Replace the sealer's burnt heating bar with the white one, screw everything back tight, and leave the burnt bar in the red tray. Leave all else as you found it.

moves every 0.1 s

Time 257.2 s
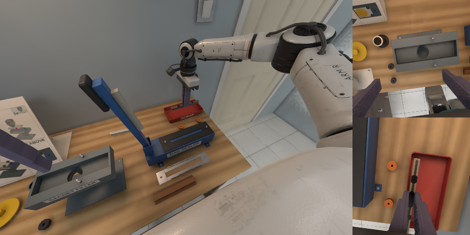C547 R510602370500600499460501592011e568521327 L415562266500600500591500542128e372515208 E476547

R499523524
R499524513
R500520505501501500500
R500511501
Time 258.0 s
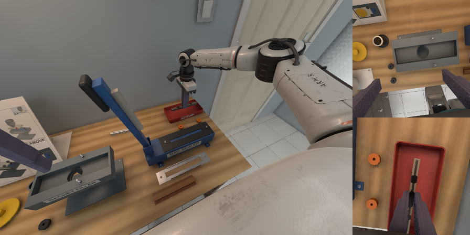C547 R509612380500600500461500592011e562528329 L415562266500600500591500542128e372515208 E476547

R502511498500498500500
R502520496500497500500
R502522497500498500500
R501518499
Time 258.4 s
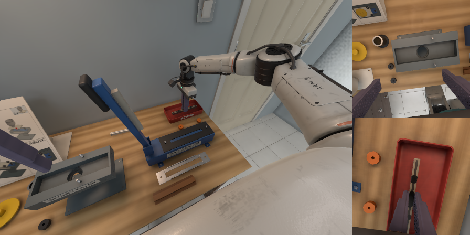C547 R510619378500600500458500591011e563531329 L415562266500600500591500542128e372515208 E476547

R500513500500499500500
R500509501500499500517
R500505500
hold
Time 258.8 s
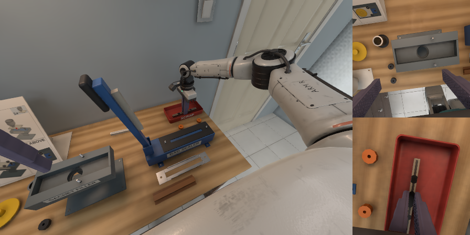C547 R510624379500600500457500590011e562534329 L415562266500600500591500542128e372515208 E476547

hold
hold
hold
R500487500500501500506e500490500
R498473499500502500500
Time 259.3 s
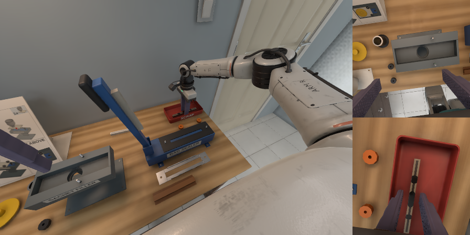C547 R510622378500600500458500591034e562532329 L415561266500600500591500542128e372514208 E476547

R490466495500506500500
R479468490500511500500
R466479485500513500500
R456492480500514500500
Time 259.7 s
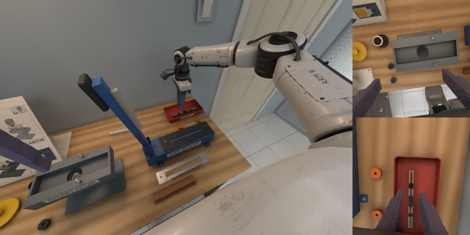C547 R504609375500600501468499595034e559525328 L415561266500600500591500542128e372514208 E476547

R453499478499514500500
R454500479499513500500
R459500481500512500500
R465500483501511500500
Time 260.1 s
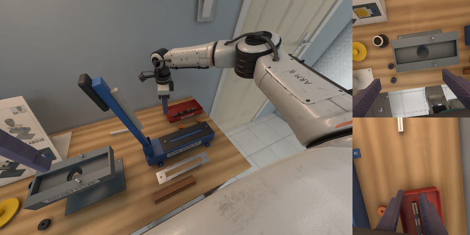C547 R482608365500600500491500600034e545525328 L415561266500600500591500542128e372514208 E476547

R472500487500509500500
R479500491500506501500
R489500495500503501500
hold
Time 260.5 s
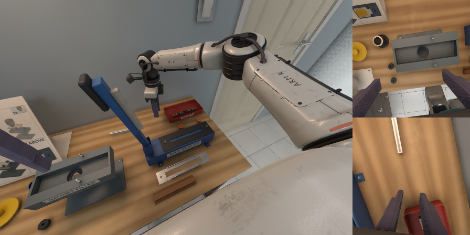C547 R473608360500600500501500600034e538525326 L415561266500600500591500542128e372514208 E476547

hold
hold
B500500505
B500500518
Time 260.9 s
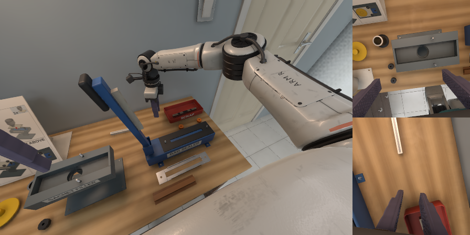C547 R472608360500600500501500600034e538525326 L415561266500600500591500542128e372514208 E476547

B500500535
R498500499 L499500499 B500500550
B499500559
R499500500 B499500562
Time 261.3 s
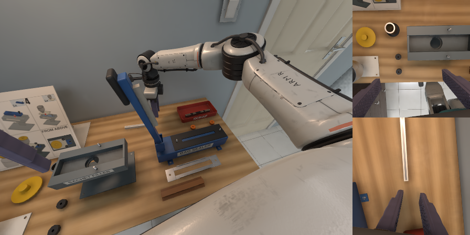C547 R472608360500600500501500600034e538525326 L415561266500600500591500542128e372514207 E476547

L500500499 B500500557
R500500500 B501500547
B500500532
L501500501 B500500514
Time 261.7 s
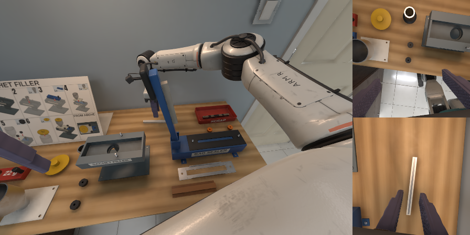C547 R472608360500600500501500600034e536525326 L415561266500600500591500542128e372515206 E476547

R502500501
R502500501
Re500496500 L500500501
hold
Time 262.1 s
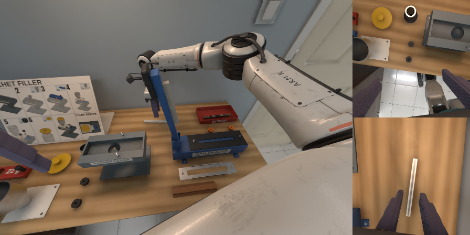C547 R473609360500600500501500600034e538525326 L415561266500600500591500542128e372515208 E476547

hold
hold
hold
hold
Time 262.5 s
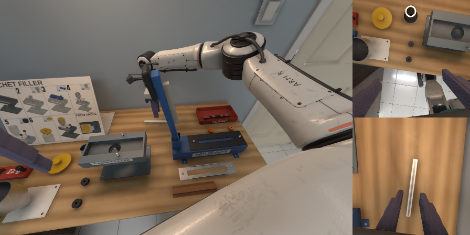C547 R472609360500600500501500600034e537525326 L415562266500600500591500542128e372515208 E476547

R500510500500499500500 L500500500
R501521501
R501526501500499500500
R501525501500498500500
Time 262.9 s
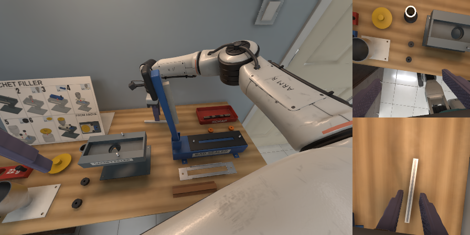C547 R473618361500600500499500600034e537529326 L415562266500600500591500542128e372515208 E476547

R501521500
R500516500
R499512500
R499509500
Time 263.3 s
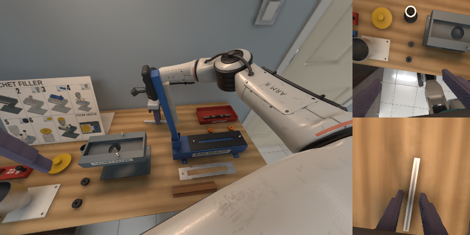C547 R473624361500600500498500600034e535533326 L415562266500600500591500542128e372515208 E476547

R500505500
hold
hold
R500499500500500500466
hold
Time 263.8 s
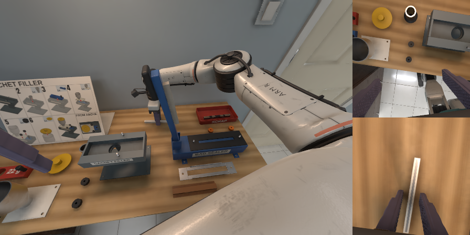C547 R473625361500600500498500600034e535534326 L415562266500600500591500542128e372515208 E476547

hold
hold
hold
hold
R500498500
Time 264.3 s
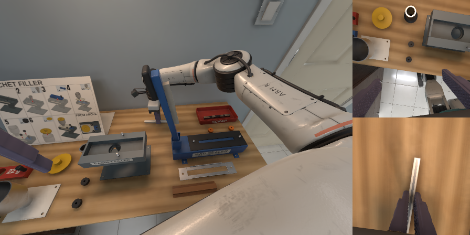C547 R473625361500600500498500600011e535534326 L415562266500600500591500542128e372515208 E476547

R500487500
R500474500
R500466499
R500464500
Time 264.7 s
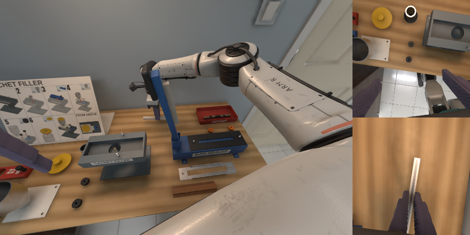C547 R473617361500600500498500600011e537529326 L415562266500600500591500542128e372515208 E476547

R500469500
R500477500
R500488500
hold
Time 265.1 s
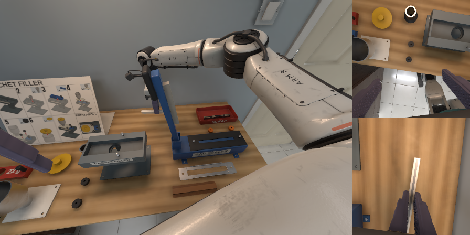C547 R473605361500600500498500600011e538524326 L415562266500600500591500542128e372515208 E476547

R500500500
hold
B500500499
B500500490
B500500474
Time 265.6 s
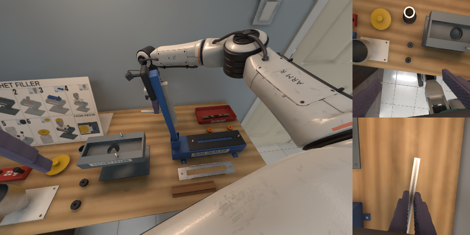C547 R473605361500600500498500600011e538523326 L415562266500600500591500542128e372515208 E476547

L501500501 B500500457
R502500501 B500500445
R502500500 B500500439
B500500439
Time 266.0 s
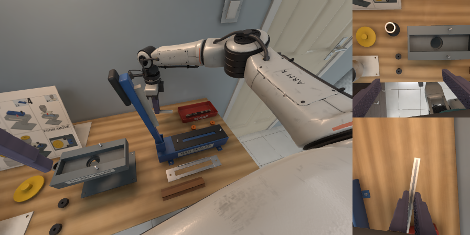C547 R473605361500600500498500600011e536523327 L415562266500600500591500542128e372515205 E476547

L500500500 B500500446
B500500459
B500500476
R499500499 L499500499
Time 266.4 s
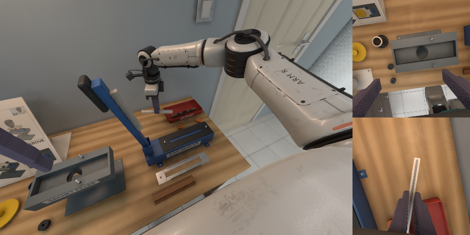C547 R473605361499600500498500600011e538523326 L415562266500600500591500542128e372515208 E476547

R498500499
L499500499
hold
hold
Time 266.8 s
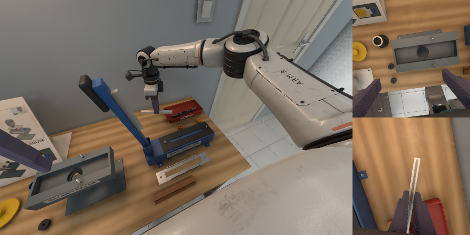C547 R473605360500600500498500600011e538524326 L415562266500600500591500542128e372515208 E476547

hold
hold
R508494493500497500500
R517489485500493500500
R527490477500491500500
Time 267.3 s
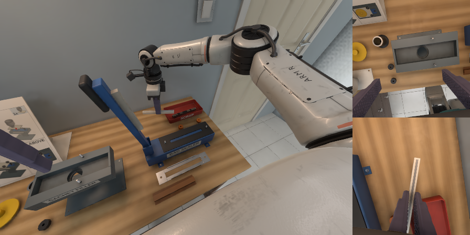C547 R475604358500600500495500600011e544521327 L415562266500600500591500542128e372515208 E476547

R534496471499489500500
R537499467499488500500
R539500466499488499500
R539500465499488499500
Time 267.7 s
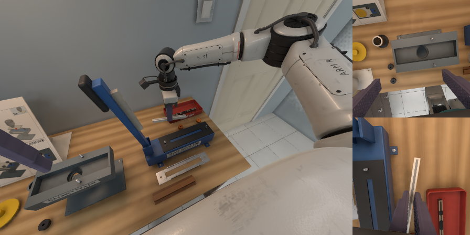C547 R490602346499600501478499598011e564517327 L415562266500600500591500542128e372515208 E476547

R538500466499488499500e539495492
R534502470499489499500e534496491
R529505475499491499500e528500492
R520510483500494499500
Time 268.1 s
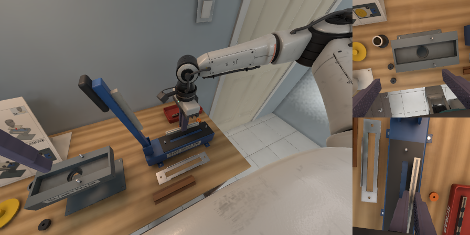C547 R507603331500600500460500592011e580516323 L415562266500600500591500542128e372515208 E476547

R511514490
R505510495499500500500
hold
hold
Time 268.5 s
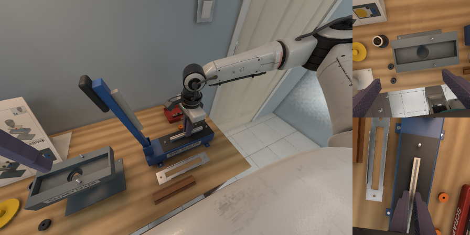C547 R511607328500600500458500591011e582518323 L415562266500600500591500542128e372515208 E476547

hold
R499503501
R499506501
R500507500
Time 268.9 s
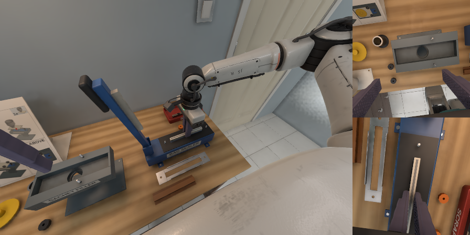C547 R510609328500600500458500591011e582518323 L415562266500600500591500542128e372515208 E476547

R500506500
R500504500
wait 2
R500501500500500500513
hold
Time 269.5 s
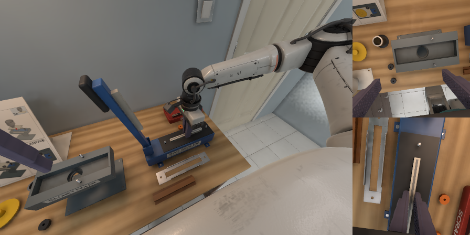C547 R510610328500600500458500591011e582519323 L415562266500600500591500542128e372515208 E476547

hold
hold
R500493500500500500508
R500481500
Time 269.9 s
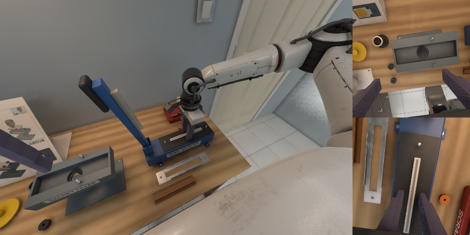C547 R510609328500600500458500591032e582519323 L415562266500600500591500542128e372515208 E476547

R498475492
R494478477
R490485465e490487500
R487493457e483487502
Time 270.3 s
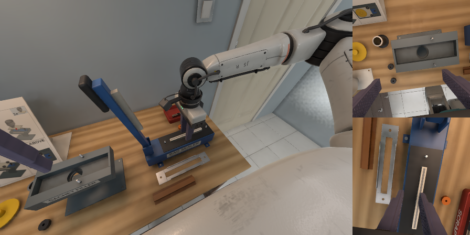C547 R508600319500600500458500591032e581514322 L415562266500600500591500542128e372515208 E476547

R486499453
R486501453500500500500
R487501453
R487500453
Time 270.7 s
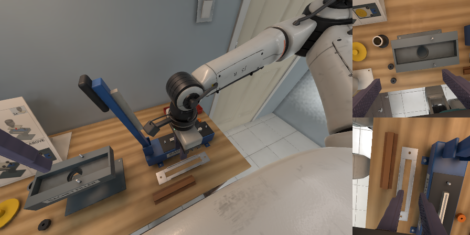C547 R502599298500600501458499591032e569509324 L415562266500600500591500542128e372515208 E476547

R487503454
R487507456e456494500
R489515464
R493524478
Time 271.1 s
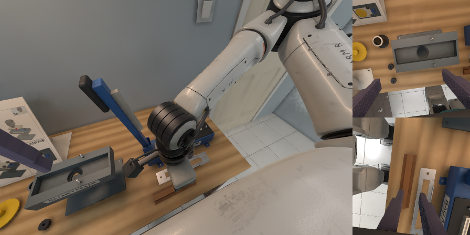C547 R497603280500600501458499591032e550508324 L415562266500600500591500542128e372515208 E476547

R497528489
R499524497
R500516500
hold
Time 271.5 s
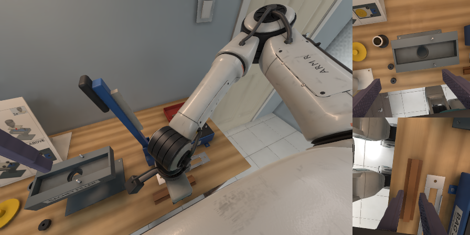C547 R496613277500600500458500591032e544514326 L415562266500600500591500542128e372515208 E476547

R500501500
hold
hold
R500511500
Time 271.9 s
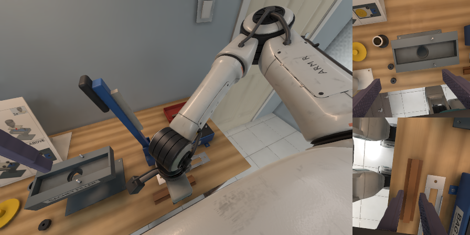C547 R496614277500600500458500591032e544515326 L415562266500600500591500542128e372515208 E476547

R501522500500501500500
R501524500
R501519500e494509501
R500515500e494507500
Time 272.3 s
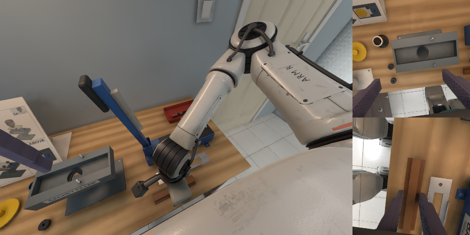C547 R497623277500600500459500591032e541520326 L415562266500600500591500542128e372515208 E476547

R500511501
R500506500
hold
hold
R500499500500500500480
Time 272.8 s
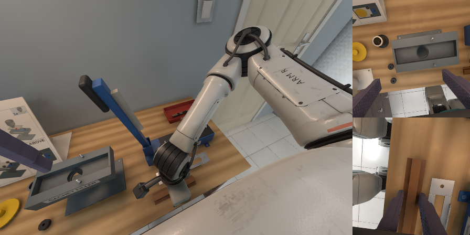C547 R497626277500600500459500591032e540522326 L415562266500600500591500542128e372515208 E476547

hold
hold
hold
hold
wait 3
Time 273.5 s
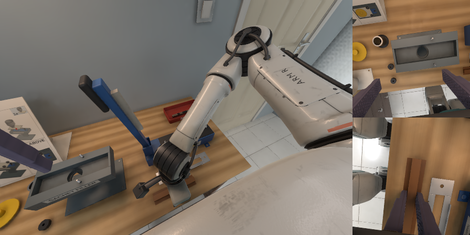C547 R497626277500600500459500591017e540522326 L415562266500600500591500542128e372515208 E476547

hold
hold
R500498500500500500493
R500487500500500500504
R500474500
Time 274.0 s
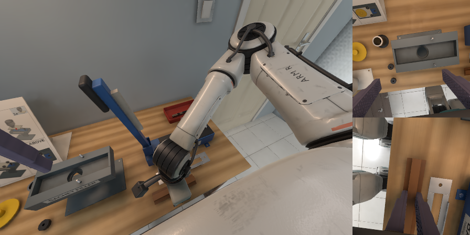C547 R497622277500600500459500591017e541521326 L415562266500600500591500542128e372515208 E476547

R500462501
R501456503
R504458514
R507465527
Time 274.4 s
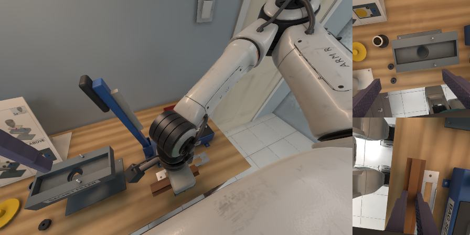C547 R498604281500600500459500591017e550510325 L415562266500600500591500542128e372515208 E476547

R510480539
R512494547e542503498
R513500550e538506497
R513500550e532506496
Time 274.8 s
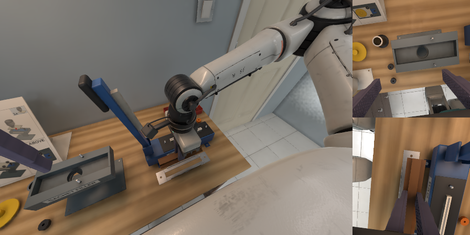C547 R503600302500600499459501591017e569510324 L415562266500600500591500542128e372515208 E476547

R513500550
R513500549
R512502543
R510505536
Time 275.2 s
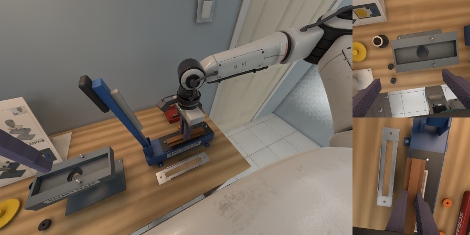C547 R508601322500600499459501591017e580514323 L415562266500600500591500542128e372515207 E476547

R506510525
R503513514
R501509506
R501503502
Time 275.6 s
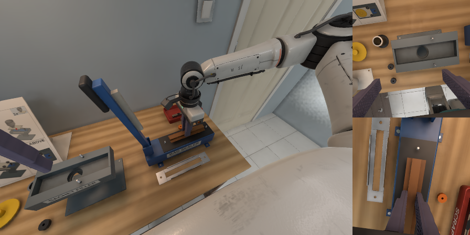C547 R509605327500600500459500591017e581517323 L415562266500600500591500542128e372515208 E476547

hold
hold
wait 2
R499503500500499500500
R498506500
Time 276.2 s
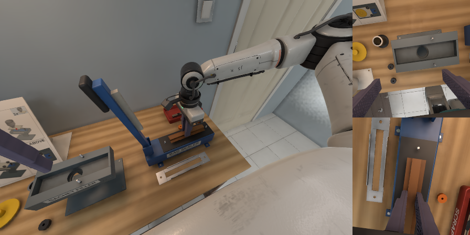C547 R509606327500600500458500591017e581517323 L415562266500600500591500542128e372515208 E476547

R499507500
R500506500
R500507500
R500507500
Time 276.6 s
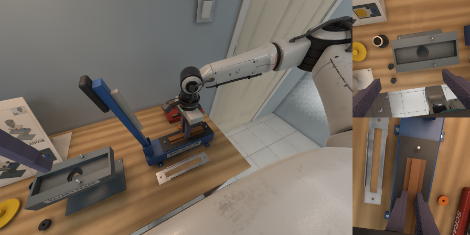C547 R509609328500600500458500591017e580518324 L415562266500600500591500542128e372515208 E476547

hold
hold
R500501500500500500513
hold
hold
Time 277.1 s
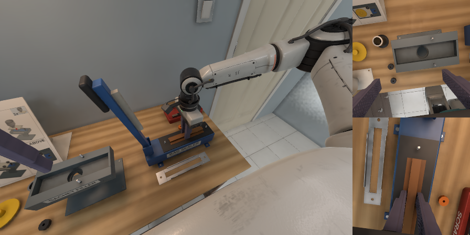C547 R509609328500600500458500591029e580519324 L415562266500600500591500542128e372515208 E476547

hold
R500498500500500500532
R500487500e499492498
R499477497e502486496
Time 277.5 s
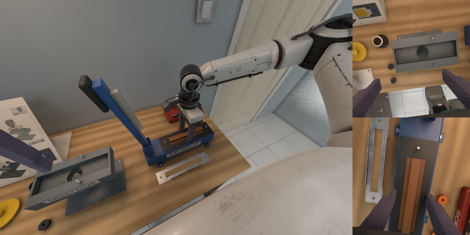C547 R509607327500600500458500591062e580517323 L415562266500600500591500542128e372515207 E476547

R498477484
R496482469
R494490459
R493498454
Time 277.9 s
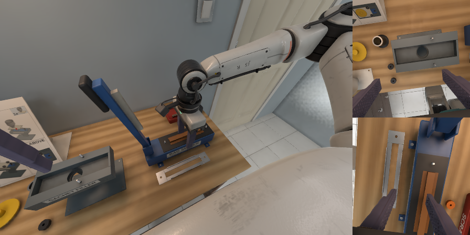C547 R507599313500600500458500591062e580512322 L415562266500600500591500542128e372515208 E476547

R493506454
R494513458e477497505
R496522472
R498528486
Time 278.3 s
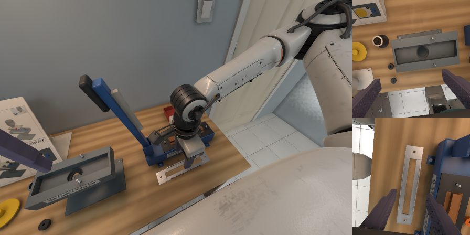C547 R505606298500600501458500591062e570512325 L415562266500600500591500542128e372515208 E476547

R500527494499499500500
R500520498
R500511500
hold
